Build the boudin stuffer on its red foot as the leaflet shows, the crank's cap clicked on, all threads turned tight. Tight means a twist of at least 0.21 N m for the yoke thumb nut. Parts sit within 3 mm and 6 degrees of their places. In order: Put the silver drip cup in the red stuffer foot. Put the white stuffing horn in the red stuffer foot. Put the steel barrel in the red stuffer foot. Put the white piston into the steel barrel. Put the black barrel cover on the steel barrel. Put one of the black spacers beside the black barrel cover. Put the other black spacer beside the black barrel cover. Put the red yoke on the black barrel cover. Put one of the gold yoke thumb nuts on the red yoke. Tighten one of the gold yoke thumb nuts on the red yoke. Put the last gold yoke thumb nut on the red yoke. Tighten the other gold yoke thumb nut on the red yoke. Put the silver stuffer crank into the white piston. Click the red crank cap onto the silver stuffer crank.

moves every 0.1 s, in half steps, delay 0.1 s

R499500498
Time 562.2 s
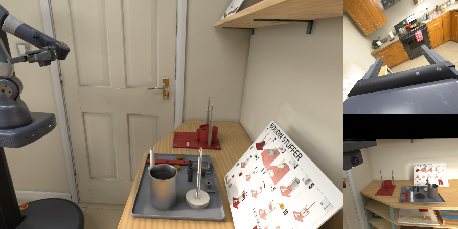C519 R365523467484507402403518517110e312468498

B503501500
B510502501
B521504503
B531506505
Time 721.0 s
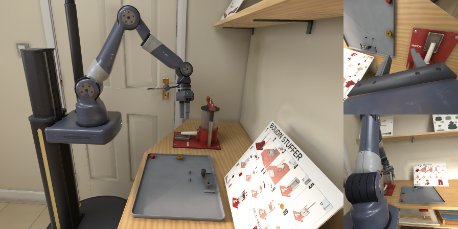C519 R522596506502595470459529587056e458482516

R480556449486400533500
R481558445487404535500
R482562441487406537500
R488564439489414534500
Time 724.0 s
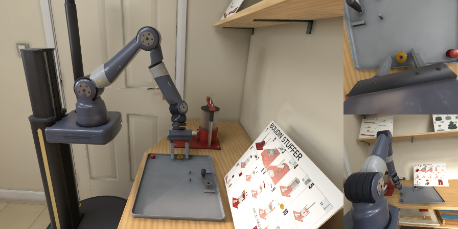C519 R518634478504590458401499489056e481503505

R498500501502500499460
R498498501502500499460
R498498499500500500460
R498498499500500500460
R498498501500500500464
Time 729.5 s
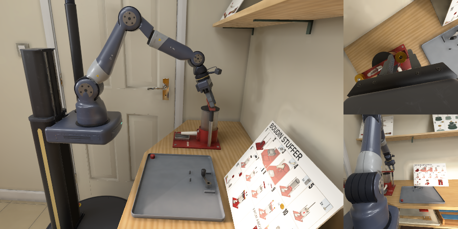C519 R558579511540591488472500404040e460484513

R498498501506498521500
R496498499508496529500
R496500499509496535500
R496502499512496536500
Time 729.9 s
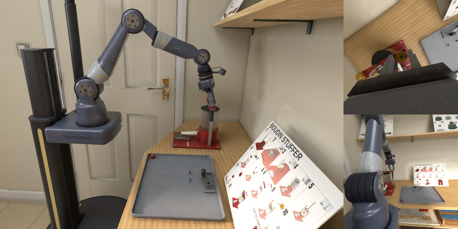C519 R558578511526596492474499404040e465487512

R494504502511496532500
R494502500507496525500
R496500499504498515460
hold
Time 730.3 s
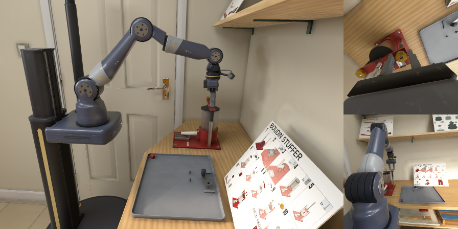C519 R557579511503600499476500403040e474495511

hold
R498498501500500500500
hold
hold
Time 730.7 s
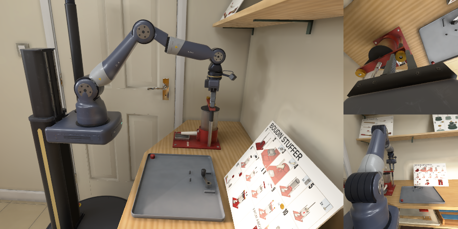C519 R557579511500600500477500403028e475496510

R498498499500526500500
R498498499500574500500
R498498499500608500500
R498498501500618500500
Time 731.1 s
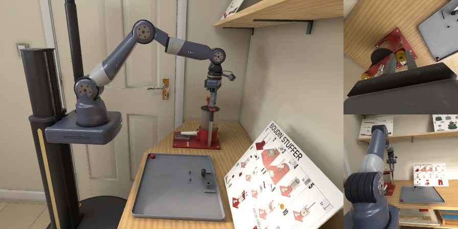C519 R557579511500600500453500412028e475496510

R498498501500618500500
R498498501500620500500
R498498501500618500500
R501498502500620500500
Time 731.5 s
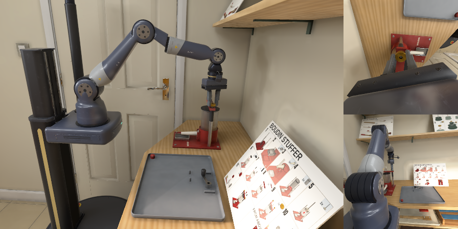C519 R557579511500600500402500480028e475496510

R501498502500620500500
R501498502500620500500
R502498501500618500500
R502500501500620500500
